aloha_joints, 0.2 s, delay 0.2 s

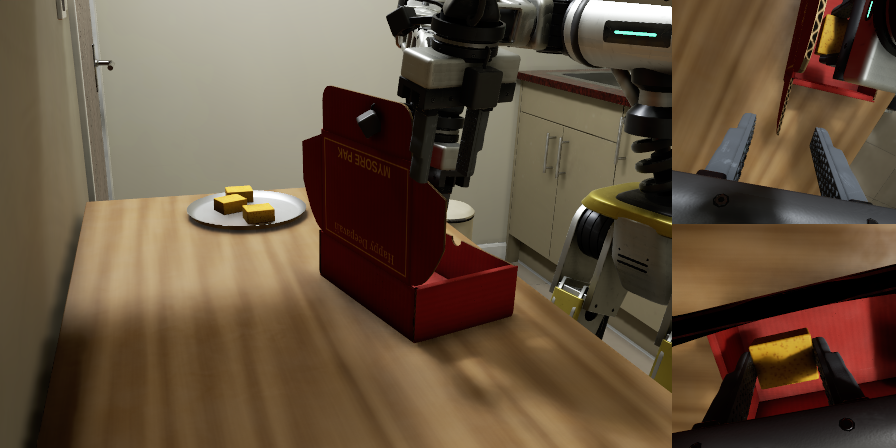R joints 94 1 -101 66 91 -78 64, 519 43 108, 14 0 -99, 1 -100 0, 50. L joints 104 26 -99 60 111 -88 -55, 568 153 226, 0 -17 -99, -100 -1 0, 50. Torso joints 447. Base. Camera 1010 728 405, -46 -83 -32, -88 48 1
[1.822, 0.449, -1.730, 1.055, 1.933, -1.542, -0.960, 0.45, 1.633, 0.010, -1.767, 1.144, 1.584, -1.358, 1.126, 0.45, 0.447, 0.000, 0.000, 0.000]

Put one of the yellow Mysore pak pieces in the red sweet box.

[1.822, 0.449, -1.730, 1.056, 1.932, -1.542, -0.959, 0.45, 1.505, -0.014, -1.814, 1.086, 1.496, -1.263, 1.123, 0.43, 0.447, 0.000, 0.000, 0.000]
